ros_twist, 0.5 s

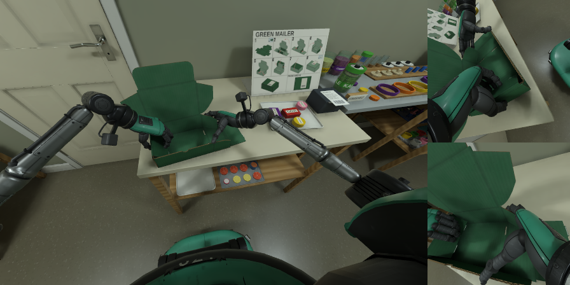R 516 -72 55, -16 82 -56, 98 8 -17, 96, tips 19 -34 109, 20 127 109, 4 126 111, -12 122 111, -28 117 93. L 476 117 48, 2 11 -99, -16 98 11, 36, tips 15 -23 123, 21 -73 125, 4 -76 124, -12 -75 122, -27 -77 109. Base. Head -11 45. Camera 137 -16 477, 59 -14 -79, -19 -98 3

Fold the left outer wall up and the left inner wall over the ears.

right_twist: {linear: {x: 0.000, y: 0.000, z: 0.000}, angular: {x: 0.00, y: 0.00, z: 0.00}}
right_gripper: {position: 0.096}
right_thumb: {thumb_x: 0.000, thumb_y: 0.000, thumb_z: 0.000}
right_index: {index_x: 0.000, index_y: 0.000, index_z: 0.000}
right_middle: {middle_x: 0.000, middle_y: 0.000, middle_z: 0.000}
right_ring: {ring_x: 0.000, ring_y: 0.000, ring_z: 0.000}
right_little: {little_x: 0.000, little_y: 0.000, little_z: 0.000}
left_twist: {linear: {x: 0.048, y: 0.017, z: -0.022}, angular: {x: 0.08, y: -0.84, z: -0.01}}
left_gripper: {position: 0.000}
left_thumb: {thumb_x: 0.001, thumb_y: -0.020, thumb_z: -0.006}
left_index: {index_x: 0.001, index_y: 0.021, index_z: -0.004}
left_middle: {middle_x: 0.000, middle_y: 0.020, middle_z: -0.002}
left_ring: {ring_x: 0.000, ring_y: 0.020, ring_z: -0.002}
left_little: {little_x: 0.000, little_y: 0.018, little_z: 0.000}
cmd_vel: {linear: {x: 0.000, y: 0.000}, angular: {z: 0.000}}
head: {pan: 0.00, tilt: 0.00}
